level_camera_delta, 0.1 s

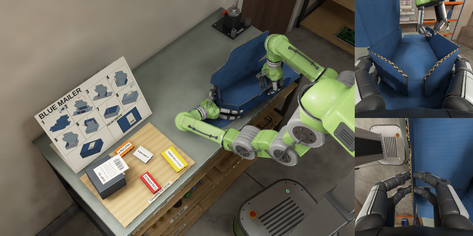R 416 1277 1005, 8 99 -14, -56 16 81, 1, tips 18 -11 143, 18 6 142, -18 6 141, -18 -10 144. L 231 1298 962, 80 18 57, 57 5 -82, 126, tips 19 83 141, 18 -82 139, -18 -83 140, -18 87 138. Base. Camera 1338, 0 83 55, 100 0 0

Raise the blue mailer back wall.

R499501501500500500505t500498500i500503500m500503500r500498500 L501506501500498500500t500480507i500528509m500534509r500465511 B500500500
